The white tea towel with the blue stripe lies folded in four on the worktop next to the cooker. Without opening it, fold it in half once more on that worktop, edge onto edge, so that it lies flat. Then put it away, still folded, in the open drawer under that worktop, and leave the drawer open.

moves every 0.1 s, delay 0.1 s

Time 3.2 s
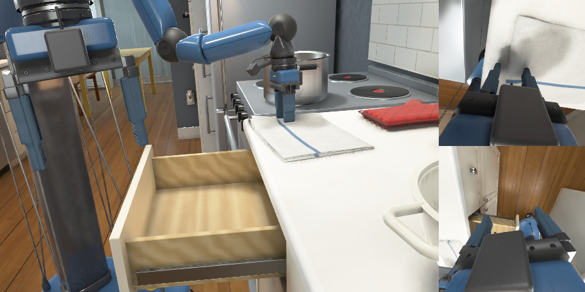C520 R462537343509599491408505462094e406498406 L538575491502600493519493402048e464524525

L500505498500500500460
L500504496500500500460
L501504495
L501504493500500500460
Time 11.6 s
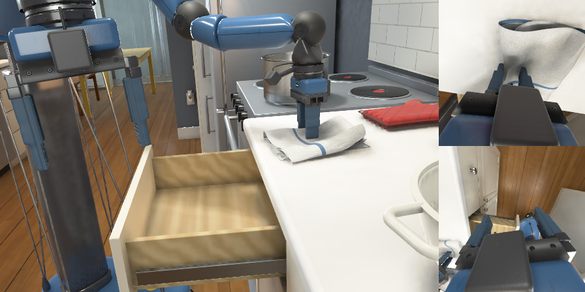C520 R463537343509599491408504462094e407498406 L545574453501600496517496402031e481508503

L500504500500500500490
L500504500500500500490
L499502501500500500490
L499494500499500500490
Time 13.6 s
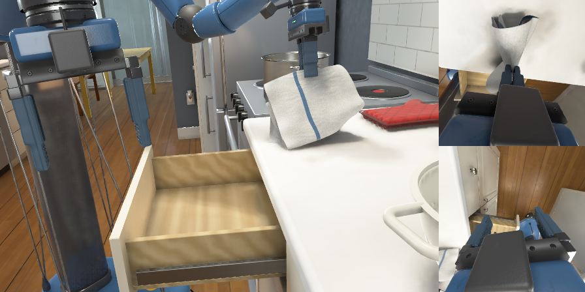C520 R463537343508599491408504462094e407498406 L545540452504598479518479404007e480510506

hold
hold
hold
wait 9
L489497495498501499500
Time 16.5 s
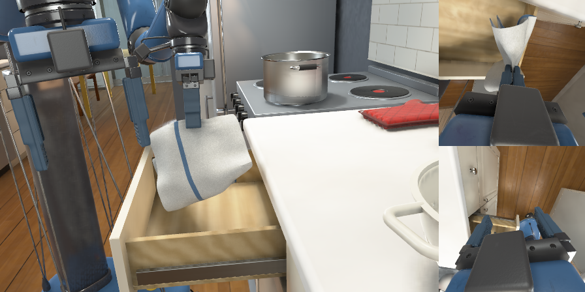C520 R463537343508599491408504462094e406498406 L483557418498597476506477403007e450522502

L504551488507500502500
L503549494506501502500
L502547502505501502500
L500540515
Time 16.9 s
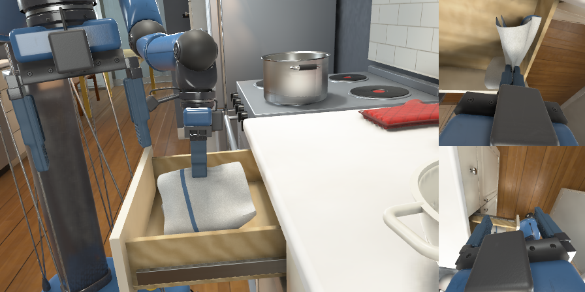C520 R463537343508599491408504462094e407498406 L484580414494599487506487401007e453517494

L499533527498500499500
L498529533496500499500
L497527534496499499500
L497526533497500498500
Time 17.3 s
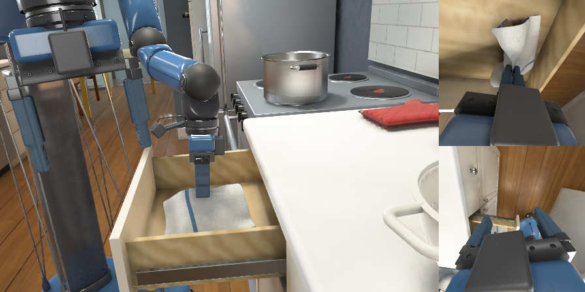C520 R463537343508599491408504462094e407498406 L483595425495599485506485401007e451522502

L497525532
L497524530500500498500
L498523529501499498500
L498522528502499498500
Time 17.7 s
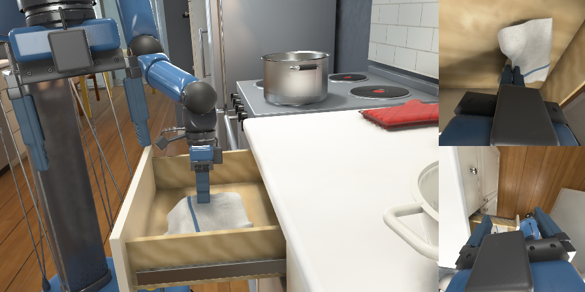C520 R463537343508599491408504462094e406498406 L482606439497599483506483402007e446527515

L497521528502500498500
L497519526502500498500
L498516522
L499510513501500499500
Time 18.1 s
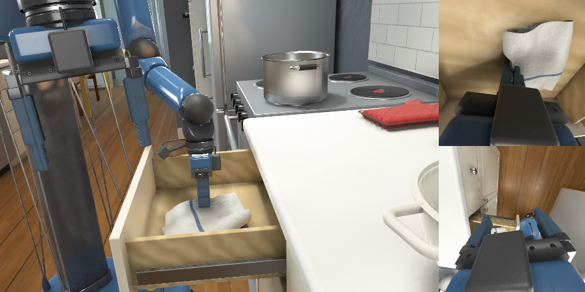C520 R463537343508599491408504462094e407498406 L482614451500599486506486401007e442529522

hold
L500501501
hold
L500500501500500500540
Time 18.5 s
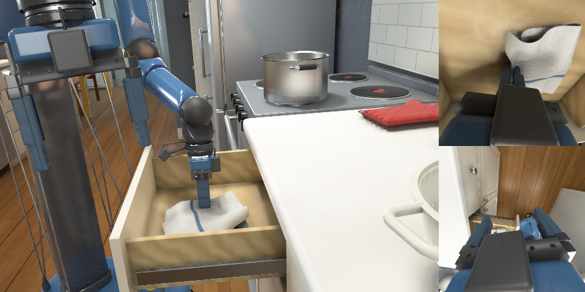C520 R463537343509599491408504462094e406498406 L482616453501599486506486401008e441530524

L500500501500500500540
L500500501500499500540
L500500502501499500540
L500499501500500500540
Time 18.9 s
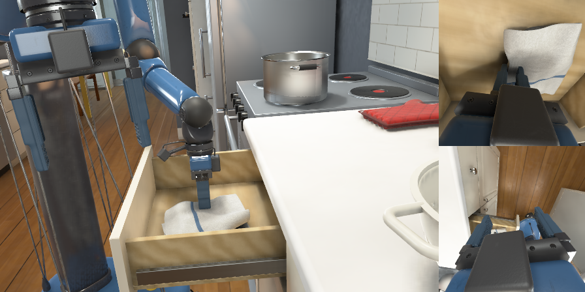C520 R463537343508599491408504462094e407498406 L482616453501599486506486401022e441530525

L500498501500500500540
L499498502500500500530
L499497503
L500495503
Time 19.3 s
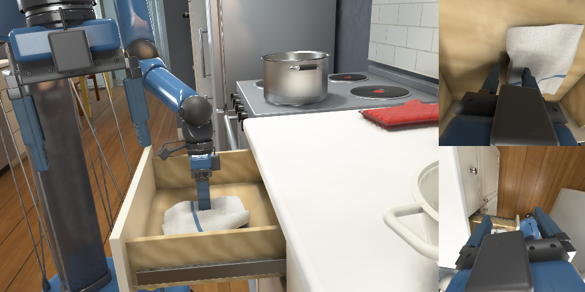C520 R463537343508599491408504462094e407498406 L482616454501599486506486401056e440530525

L500491502
L500485502
L500475502502500499500
L500466501503500498503
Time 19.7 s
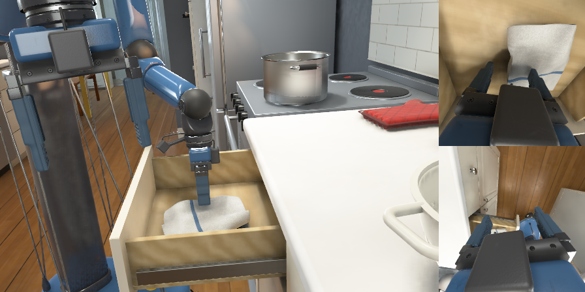C520 R463537343508599491408504462094e407498406 L482610455501599486506486401078e439531527

L499459499503500498500
L499455499502500499508
L500452498501500499500
L501451497501500500514
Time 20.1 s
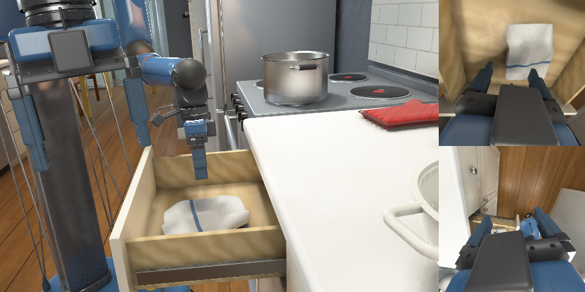C520 R463537343508599491408504462094e407498406 L482592455504599489506489401082e438531529

L501451496
L500454496500500500500
L500463497
L500474497
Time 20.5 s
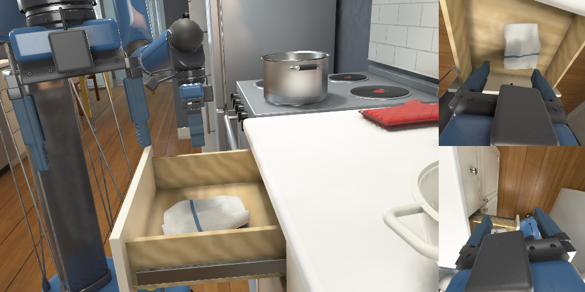C520 R463537343508599491408504462094e407498406 L482571453504599489506489401092e439530527

L500487498
L500496500
hold
hold
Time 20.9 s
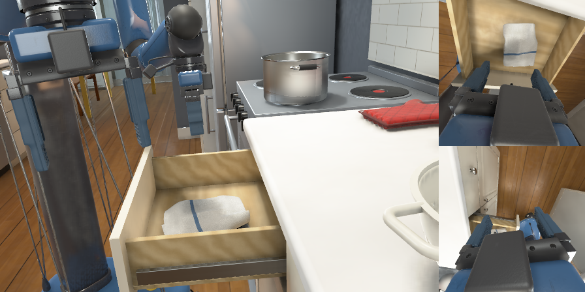C520 R463537343508599491408504462094e407498406 L482566453504599490506490401092e440530525

hold
hold
hold
hold
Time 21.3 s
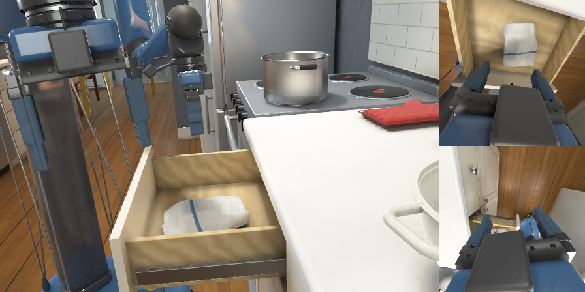C520 R463537343508599491408504462094e407498406 L482566453504599490506490401092e440530525

hold
hold
hold
hold
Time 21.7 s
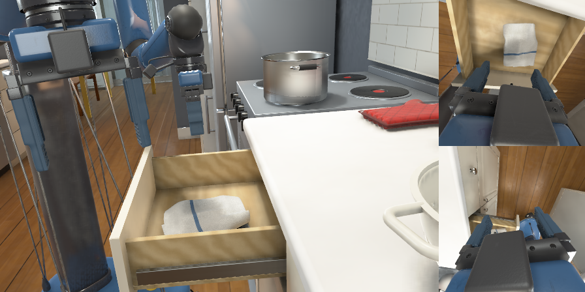C520 R463537343508599491408504462094e407498406 L482566453504599490506490401092e440530525

done
